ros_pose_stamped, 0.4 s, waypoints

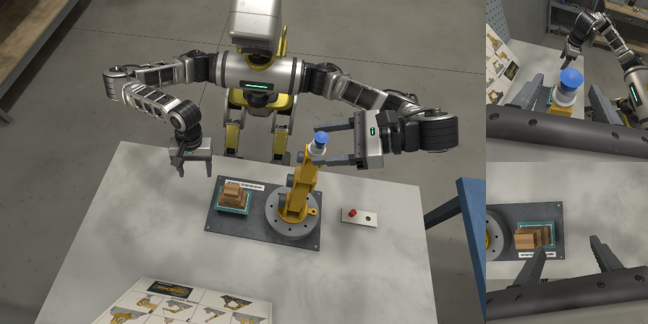R 460 -134 240, 23 2 -97, 16 -99 2, 70. L 464 175 469, -3 -90 -43, -100 3 0, 72. Base. Camera 809 73 973, -48 -9 -87, -16 99 -1
right_pose: {position: {x: 0.4603, y: -0.1345, z: 0.2404}, orientation: {x: 0.990, y: 0.082, z: 0.118, w: 0.002}}
right_gripper: {position: 0.0703}
left_pose: {position: {x: 0.4639, y: 0.1753, z: 0.4692}, orientation: {x: 0.591, y: -0.605, z: 0.370, w: 0.383}}
left_gripper: {position: 0.0718}
base: {forward: 0.0000, left: 0.0000, turn_left: 0.000}

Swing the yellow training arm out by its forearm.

right_pose: {position: {x: 0.4603, y: -0.1345, z: 0.2403}, orientation: {x: 0.990, y: 0.082, z: 0.118, w: 0.002}}
left_pose: {position: {x: 0.4626, y: 0.1715, z: 0.3513}, orientation: {x: 0.611, y: -0.626, z: 0.338, w: 0.347}}
